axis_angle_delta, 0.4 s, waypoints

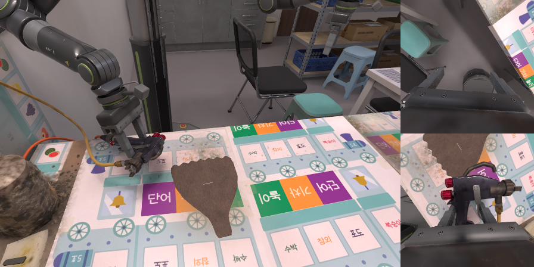R 359 -502 851, 32 1 -95, 32 -94 10, 56. L 641 234 967, 0 0 -100, 0 -100 0, 110. Camera 731 -743 1251, -44 62 -65, 81 59 1

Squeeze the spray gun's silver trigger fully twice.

right position: 5.8 7.9 1.6; rotation: 0.03 -0.38 0.92 6.9; gripper: 5.2
left position: 0.0 0.0 0.0; rotation: -0.69 -0.69 -0.20 0.1
